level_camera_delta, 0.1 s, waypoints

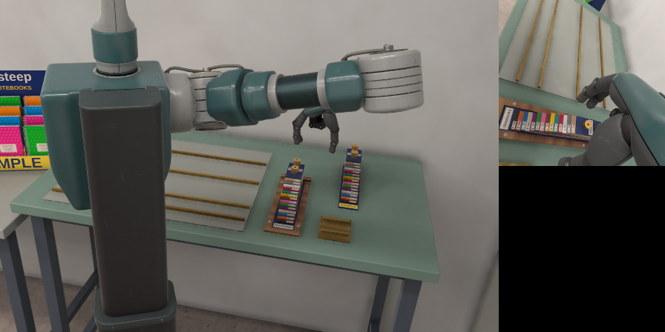R 186 553 1147, 0 100 1, -86 -1 51, 74, tips 15 2 124, 24 91 126, 6 92 126, -10 40 66, -22 39 60. Base. Camera 768, 2 48 88, 100 -4 0

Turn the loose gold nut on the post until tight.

done
